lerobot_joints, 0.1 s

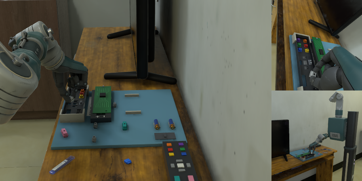R joints 41 49 -79 131 20 -60 47, 380 -19 68, 5 3 -100, 78 63 6, 1, tips 15 35 124, 16 59 125, 6 44 67, -10 41 60, -21 40 55. Torso joints 626. Base. Camera 253 -1047 516, 27 88 -39, 95 -30 -1
{"j1.pos": 40.6, "j2.pos": 49.4, "j3.pos": -78.8, "j4.pos": 130.6, "j5.pos": 19.8, "j6.pos": -59.7, "j7.pos": 47.2, "grip.pos": 1, "thumb_x.pos": 15.1, "thumb_y.pos": 34.8, "thumb_z.pos": 124.1, "index_x.pos": 16.2, "index_y.pos": 58.7, "index_z.pos": 125.1, "middle_x.pos": 6.4, "middle_y.pos": 43.7, "middle_z.pos": 67.4, "ring_x.pos": -9.7, "ring_y.pos": 41.2, "ring_z.pos": 60.1, "little_x.pos": -21.3, "little_y.pos": 40.5, "little_z.pos": 54.6, "t1.pos": 625.7, "forward.pos": 0.0, "left.pos": 0.0, "turn_left.pos": 0.0}

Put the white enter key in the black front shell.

{"j1.pos": 47.7, "j2.pos": 48.4, "j3.pos": -82.6, "j4.pos": 125.5, "j5.pos": 33.7, "j6.pos": -49.4, "j7.pos": 30.8, "grip.pos": 0, "thumb_x.pos": 15.2, "thumb_y.pos": 38.4, "thumb_z.pos": 123.1, "index_x.pos": 16.2, "index_y.pos": 55.6, "index_z.pos": 124.1, "middle_x.pos": 6.3, "middle_y.pos": 43.6, "middle_z.pos": 67.2, "ring_x.pos": -9.9, "ring_y.pos": 41.3, "ring_z.pos": 60.2, "little_x.pos": -21.0, "little_y.pos": 40.5, "little_z.pos": 54.6, "t1.pos": 625.7, "forward.pos": -0.1, "left.pos": 0.1, "turn_left.pos": 0.0}
